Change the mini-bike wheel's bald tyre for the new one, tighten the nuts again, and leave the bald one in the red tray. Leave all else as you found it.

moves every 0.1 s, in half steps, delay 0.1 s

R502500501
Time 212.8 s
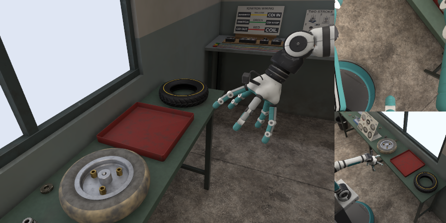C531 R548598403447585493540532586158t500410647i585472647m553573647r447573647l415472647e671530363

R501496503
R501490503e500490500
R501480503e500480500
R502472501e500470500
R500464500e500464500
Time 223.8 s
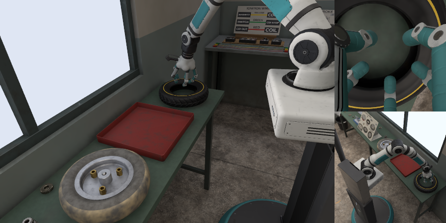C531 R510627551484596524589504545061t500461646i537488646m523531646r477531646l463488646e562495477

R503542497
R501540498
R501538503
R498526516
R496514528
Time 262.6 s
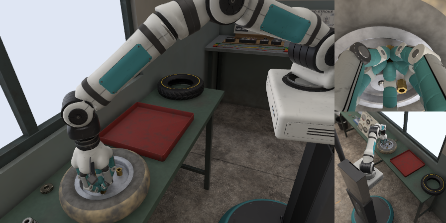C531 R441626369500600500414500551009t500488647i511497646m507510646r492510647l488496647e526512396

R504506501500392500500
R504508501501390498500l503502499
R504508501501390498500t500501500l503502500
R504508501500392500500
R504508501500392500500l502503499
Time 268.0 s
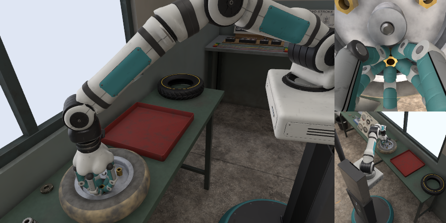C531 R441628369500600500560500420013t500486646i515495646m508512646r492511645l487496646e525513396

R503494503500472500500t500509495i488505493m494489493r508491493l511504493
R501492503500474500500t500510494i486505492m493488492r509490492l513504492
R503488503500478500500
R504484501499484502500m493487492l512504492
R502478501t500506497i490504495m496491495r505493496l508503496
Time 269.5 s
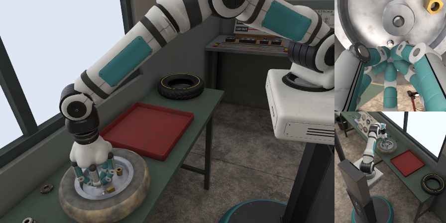C531 R441621370500600500578500438008t500488646i512496646m507510646r493510646l489497646e527509397

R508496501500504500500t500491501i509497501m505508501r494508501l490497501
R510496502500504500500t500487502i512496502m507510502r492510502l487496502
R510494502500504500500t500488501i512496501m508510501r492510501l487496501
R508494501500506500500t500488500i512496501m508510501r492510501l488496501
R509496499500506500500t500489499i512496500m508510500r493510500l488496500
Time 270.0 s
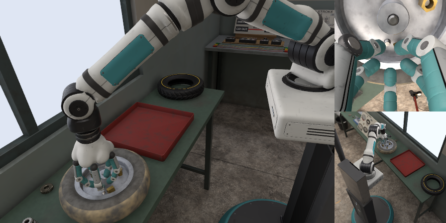C531 R443621370500600500576500435033t500475647i523492647m514519647r486519646l477493646e528508397

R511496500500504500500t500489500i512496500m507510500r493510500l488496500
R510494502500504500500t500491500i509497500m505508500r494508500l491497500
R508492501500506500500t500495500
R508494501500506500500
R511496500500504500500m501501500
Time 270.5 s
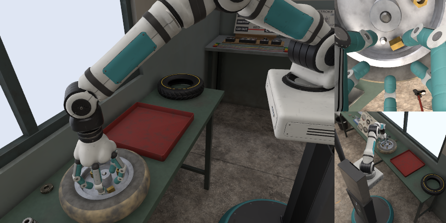C531 R445620369500600500573500431061t500461646i536488647m522531647r477531646l464488647e529506397

R511496500500504500500
R508494501500506500500
R508494501500506500500
R510494502500504500500
R511494500500504500500
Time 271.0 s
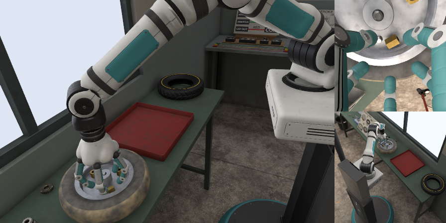C531 R447619369500600500569500428062t500461646i537488647m523532647r477532647l463488647e530505397

R511494500500506500500
R510496502
R508496501500504500500
hold
hold
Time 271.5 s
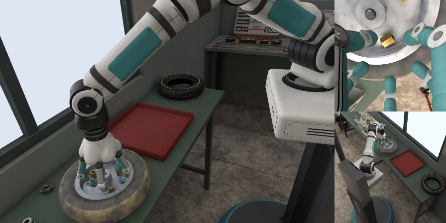C531 R448619369500600501566500425062t500461646i537488647m523532647r477532647l463488647e531503397

hold
Rt500507503i495502501m507509502r493510502l505501501
Rt500510501m507510502
Rt500513498i495502501m507510501r493510501
Rt500522490i494502501m507510501r493510501l505502501
Rt500521490i493502500m508510500r493510500l506502500
Rt500518491i493502499m508510500r492510500l506502500
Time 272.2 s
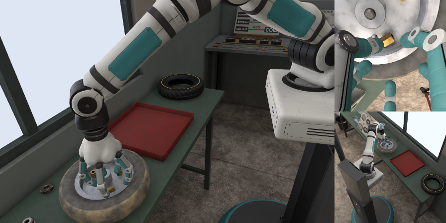C531 R448619369500600501566500425070t500476645i532490648m531542649r469543648l468489648e531503397

Rt500514492i492503498m508510499r492510499l508503499
Rt500513493m507511499r492510499l507502499
Rt500513492m507511498r493511498l505502499
Rt500512493m507511498r493511498
Rt500512491i499500500m508510497r493511497
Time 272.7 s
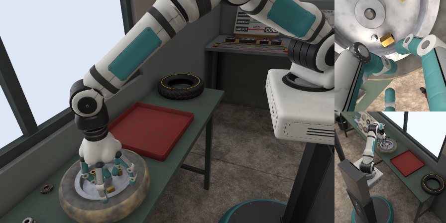C531 R448619369500600501566500425081t500502631i522493647m542558648r457558648l478493647e531503397

Rt500512486m508510497r492510497
Rt500513487m501501501r500500502
Rt500512485m507510496r493509496
Rt500509487m507510495r493510495
Rm507510495r493510495
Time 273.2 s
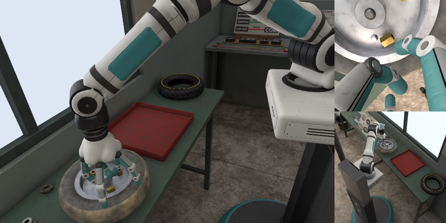C531 R448619369500600501566500425112t500522614i522493647m550569646r450569646l478493647e531503397

Rt500503493m507510494r493510494
Rt500502495m507510494r493510494
Rt500501495m507510493r493510493
Rm506508494r494508495
Rt500500499m505506495r496506496
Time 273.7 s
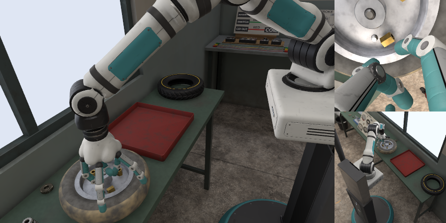C531 R448619369500600501566500425143t500528601i522493647m562585637r438585637l478493647e531503397

Rm503505496r496505496
Rt500500498m503504497r496505496
Rm502503498r497504496
Rm502503498
hold
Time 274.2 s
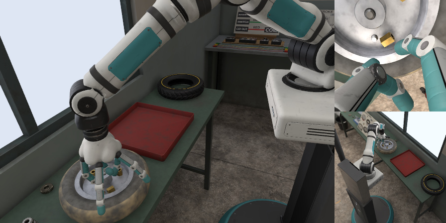C531 R448619369500600501566500425156t500528598i522493647m567593631r432594630l478493647e531503397

Rt500500501m501501499
Rt500500502
hold
Rt500500499
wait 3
Rt500500501
Rt500500502
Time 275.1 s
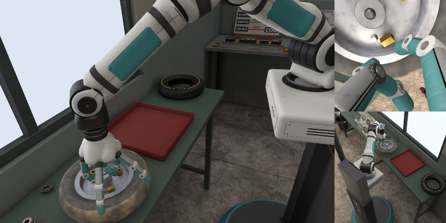C531 R448619369500600501566500425157t500528598i522493647m569595630r432593631l478493647e531503397

hold
Rt500500499
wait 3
Rt500500501
Rt500500502
hold
Rt500500499
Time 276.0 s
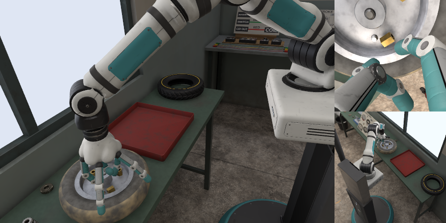C531 R448619369500600501566500425157t500528599i522493647m569595630r432593631l478493647e531503397

hold
hold
hold
Rt500500501
Rt500500502
hold
Rt500500499
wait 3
Rt500500501
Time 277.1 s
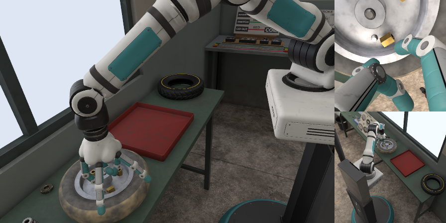C531 R448619369500600501566500425157t500528598i522493647m569595630r432593631l478493647e531503397

Rt500500502
hold
Rt500500499
Rt500499498
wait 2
Rt500500501
Rt500501502
hold
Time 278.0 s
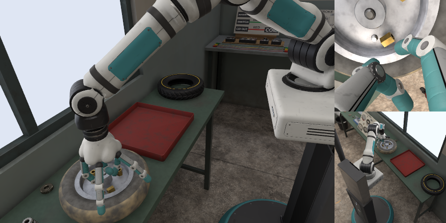C531 R448619369500600501566500425157t500527598i522493647m569595630r432593631l478493647e531503397

Rt500500499
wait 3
Rt500500501
Rt500501502
hold
Rt500500499
Rt500499498
R502502501
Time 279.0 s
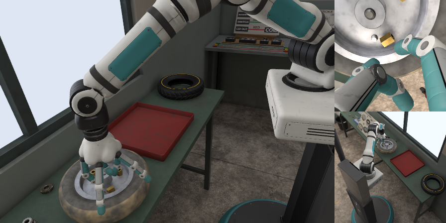C531 R448619369500600501566500425157t500528599i522493647m569595630r432593631l478493647e531503397

R502520501
R502540501499502502500t500500501
R502544501t500501502
R504534501499502502500
R504524501t500500499
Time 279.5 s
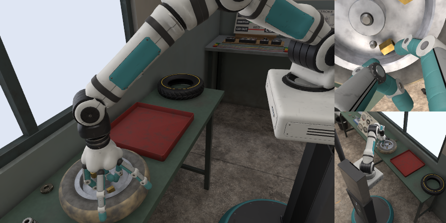C531 R448626369500600500566500425157t500527599i522493647m569595630r432593631l478493647e529506396

R504514501498502499500
R502506501
hold
Rt500500501
Rt500500502
